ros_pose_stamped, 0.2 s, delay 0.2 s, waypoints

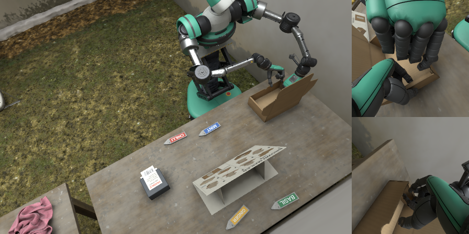R 536 136 879, 61 -5 -79, 3 100 -4, 45, tips 15 4 124, 20 83 126, 6 44 74, -10 40 66, -21 40 59. L 590 184 830, 1 20 -98, -4 98 20, 1, tips 17 -33 124, 17 -51 124, 6 -45 63, -10 -43 56, -22 -42 51. Base. Camera 1144 -727 2049, -52 15 -84, 46 88 -13
right_pose: {position: {x: 0.5356, y: 0.1363, z: 0.8787}, orientation: {x: 0.008, y: 0.946, z: -0.024, w: 0.323}}
right_gripper: {position: 0.0446}
right_thumb: {thumb_x: 0.0149, thumb_y: 0.0040, thumb_z: 0.1241}
right_index: {index_x: 0.0199, index_y: 0.0835, index_z: 0.1260}
right_middle: {middle_x: 0.0064, middle_y: 0.0437, middle_z: 0.0742}
right_ring: {ring_x: -0.0100, ring_y: 0.0404, ring_z: 0.0658}
right_little: {little_x: -0.0213, little_y: 0.0395, little_z: 0.0593}
left_pose: {position: {x: 0.5898, y: 0.1845, z: 0.8302}, orientation: {x: -0.018, y: 0.995, z: 0.102, w: 0.005}}
left_gripper: {position: 0.0007}
left_thumb: {thumb_x: 0.0169, thumb_y: -0.0325, thumb_z: 0.1238}
left_index: {index_x: 0.0168, index_y: -0.0513, index_z: 0.1241}
left_middle: {middle_x: 0.0064, middle_y: -0.0453, middle_z: 0.0626}
left_ring: {ring_x: -0.0100, ring_y: -0.0432, ring_z: 0.0559}
left_little: {little_x: -0.0218, little_y: -0.0417, little_z: 0.0509}
base: {forward: 0.0000, left: 0.0000, turn_left: 0.000}

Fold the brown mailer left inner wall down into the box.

right_pose: {position: {x: 0.5364, y: 0.1326, z: 0.8589}, orientation: {x: 0.008, y: 0.947, z: -0.025, w: 0.321}}
right_gripper: {position: 0.0464}
right_thumb: {thumb_x: 0.0151, thumb_y: 0.0046, thumb_z: 0.1241}
right_index: {index_x: 0.0169, index_y: 0.0879, index_z: 0.1253}
right_middle: {middle_x: 0.0065, middle_y: 0.0437, middle_z: 0.0743}
right_ring: {ring_x: -0.0100, ring_y: 0.0398, ring_z: 0.0656}
right_little: {little_x: -0.0209, little_y: 0.0395, little_z: 0.0589}
left_pose: {position: {x: 0.5894, y: 0.1858, z: 0.8264}, orientation: {x: -0.017, y: 0.995, z: 0.101, w: 0.002}}
left_gripper: {position: 0.0000}
left_thumb: {thumb_x: 0.0204, thumb_y: -0.0572, thumb_z: 0.1138}
left_index: {index_x: 0.0219, index_y: -0.0278, index_z: 0.1112}
left_middle: {middle_x: 0.0064, middle_y: -0.0452, middle_z: 0.0624}
left_ring: {ring_x: -0.0101, ring_y: -0.0433, ring_z: 0.0556}
left_little: {little_x: -0.0212, little_y: -0.0418, little_z: 0.0504}
base: {forward: -0.0002, left: 0.0000, turn_left: -0.001}
